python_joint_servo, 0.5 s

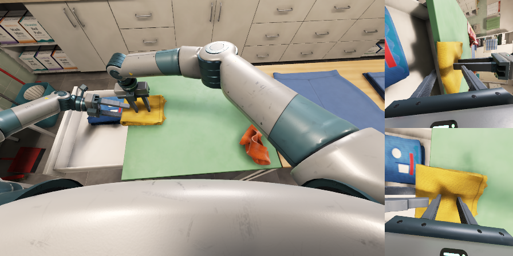R joints 77 -19 -101 60 -98 78 -103, 537 250 844, 0 -1 -100, 8 -100 1, 50. L joints 42 64 -72 78 -30 62 -22, 530 333 836, 7 -91 -42, 3 -42 91, 80. Torso joints 763. Base. Head 0 63. Camera 118 4 1468, 45 0 -89, 0 -100 0
right.servo_j([1.336, -0.329, -1.768, 1.056, -1.710, 1.363, -1.799])
right.gripper.move(0.050)
left.servo_j([0.726, 1.109, -1.258, 1.360, -0.522, 1.081, -0.383])
left.gripper.move(0.080)
torso.move(0.763)
base.move(0.000, 0.000, 0.000)
head.move(-0.001, 1.101)

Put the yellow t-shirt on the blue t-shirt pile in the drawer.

right.servo_j([1.335, -0.330, -1.768, 1.054, -1.710, 1.362, -1.800])
left.servo_j([0.742, 1.095, -1.257, 1.331, -0.526, 1.101, -0.374])
left.gripper.move(0.070)
